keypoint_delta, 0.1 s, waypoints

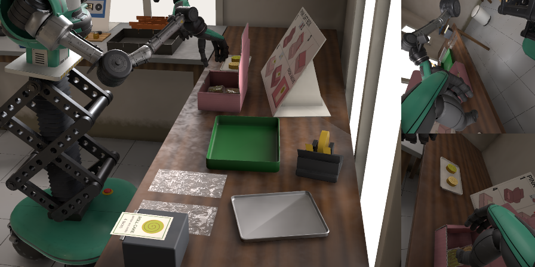R 29 604 1737, 12 99 -6, 69 -4 72, 47, tips 15 16 124, 21 78 125, 4 78 125, -12 78 121, -27 80 110. L -72 569 1941, 31 94 -12, 18 7 98, 25, tips 15 -27 124, 21 -66 125, 4 -66 125, -12 -67 122, -27 -69 109. Base. Camera 1481, -1 46 89, 100 2 0

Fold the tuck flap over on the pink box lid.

R500500498498501498504500504t500499500i500500500m500499500r500500500l500500500 L500500498500500497502501505t500500501i500500500m500500500l500499500 B495554451
